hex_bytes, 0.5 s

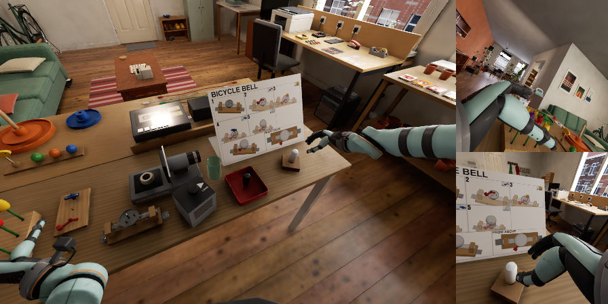R 309 470 484, -58 80 14, 24 0 97, 39, tips 13 14 105, 18 65 105, 4 65 106. L -435 381 132, -60 8 80, 78 29 55, 81, tips 13 10 103, 18 -89 104, 3 -89 105. Base. Head -6 38. Camera 591, 1 72 69, 100 -1 0

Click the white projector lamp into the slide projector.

8017FE8CA800800800861800800800800800800800800800800800800800800800000800800800800800800800800800800800800800800
